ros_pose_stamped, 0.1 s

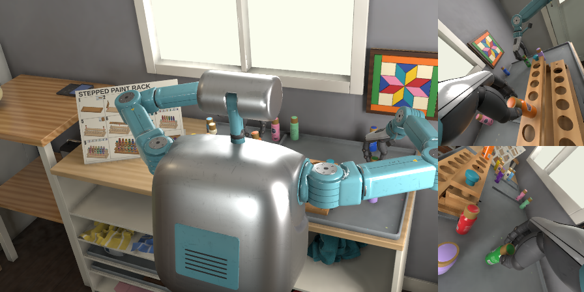R 576 -295 102, -1 0 -100, 50 87 0, 24, tips 15 26 124, 24 64 126, 6 66 125. L 457 90 210, 0 -16 -99, -64 76 -12, 21, tips 16 -29 125, 24 -65 125, 7 -64 126. Base. Camera -887 -479 1082, 75 40 -53, 41 -91 -10
right_pose: {position: {x: 0.5765, y: -0.2948, z: 0.1017}, orientation: {x: -0.259, y: -0.966, z: 0.001, w: 0.003}}
right_gripper: {position: 0.0236}
right_thumb: {thumb_x: 0.0153, thumb_y: 0.0263, thumb_z: 0.1244}
right_index: {index_x: 0.0244, index_y: 0.0641, index_z: 0.1258}
right_middle: {middle_x: 0.0065, middle_y: 0.0657, middle_z: 0.1251}
left_pose: {position: {x: 0.4573, y: 0.0903, z: 0.2102}, orientation: {x: 0.337, y: -0.938, z: 0.075, w: 0.025}}
left_gripper: {position: 0.0209}
left_thumb: {thumb_x: 0.0156, thumb_y: -0.0285, thumb_z: 0.1246}
left_index: {index_x: 0.0236, index_y: -0.0646, index_z: 0.1253}
left_middle: {middle_x: 0.0065, middle_y: -0.0643, middle_z: 0.1258}
base: {forward: 0.0000, left: 0.0000, turn_left: 0.000}

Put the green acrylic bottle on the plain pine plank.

right_pose: {position: {x: 0.5764, y: -0.2950, z: 0.1018}, orientation: {x: -0.259, y: -0.966, z: 0.001, w: 0.003}}
right_gripper: {position: 0.0077}
right_thumb: {thumb_x: 0.0153, thumb_y: 0.0253, thumb_z: 0.1244}
right_index: {index_x: 0.0234, index_y: 0.0631, index_z: 0.1248}
right_middle: {middle_x: 0.0065, middle_y: 0.0607, middle_z: 0.1251}
left_pose: {position: {x: 0.4573, y: 0.0835, z: 0.2011}, orientation: {x: 0.338, y: -0.940, z: 0.042, w: 0.013}}
left_gripper: {position: 0.0060}
left_thumb: {thumb_x: 0.0156, thumb_y: -0.0396, thumb_z: 0.1216}
left_index: {index_x: 0.0228, index_y: -0.0600, index_z: 0.1242}
left_middle: {middle_x: 0.0062, middle_y: -0.0579, middle_z: 0.1235}
base: {forward: 0.0000, left: -0.0002, turn_left: 0.000}
